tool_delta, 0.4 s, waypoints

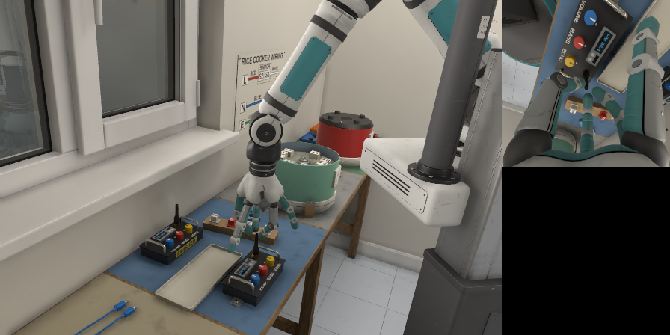R 47 476 800, 0 100 0, -62 0 78, 17, tips 0 -16 145, 101 -33 139, 13 12 145, -7 15 145, -93 -30 143. Base. Camera 579, 2 37 93, 100 -7 0

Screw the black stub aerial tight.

R494495414489513500539t500480502i510497492m509518502r485516502l481495487 B500500500
